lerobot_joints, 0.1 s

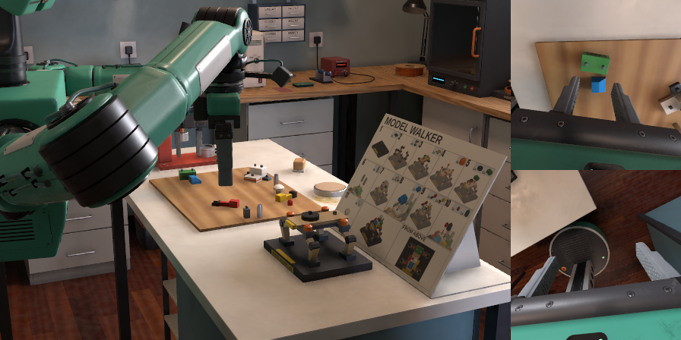R joints 132 65 -101 125 -59 102 -110, 397 -297 1111, 0 0 -100, -14 -99 0, 110. L joints 111 91 -111 98 90 -90 -84, 453 627 892, 0 -1 -100, 100 -1 0, 46. Torso joints 547. Base. Camera 215 -1369 1425, 20 94 -28, 98 -21 -1
{"right_j1.pos": 132.4, "right_j2.pos": 65.5, "right_j3.pos": -100.7, "right_j4.pos": 125.2, "right_j5.pos": -59.4, "right_j6.pos": 102.5, "right_j7.pos": -110.4, "right_grip.pos": 100, "left_j1.pos": 111.1, "left_j2.pos": 91.4, "left_j3.pos": -111.4, "left_j4.pos": 97.8, "left_j5.pos": 89.9, "left_j6.pos": -89.7, "left_j7.pos": -83.8, "left_grip.pos": 42, "t1.pos": 547.4, "forward.pos": 0.0, "left.pos": 0.0, "turn_left.pos": 0.0}

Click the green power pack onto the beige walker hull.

{"right_j1.pos": 132.4, "right_j2.pos": 65.5, "right_j3.pos": -100.7, "right_j4.pos": 125.2, "right_j5.pos": -59.4, "right_j6.pos": 102.5, "right_j7.pos": -110.4, "right_grip.pos": 100, "left_j1.pos": 109.4, "left_j2.pos": 92.0, "left_j3.pos": -112.2, "left_j4.pos": 96.6, "left_j5.pos": 89.2, "left_j6.pos": -87.2, "left_j7.pos": -85.5, "left_grip.pos": 42, "t1.pos": 547.4, "forward.pos": 0.0, "left.pos": 0.0, "turn_left.pos": 0.0}
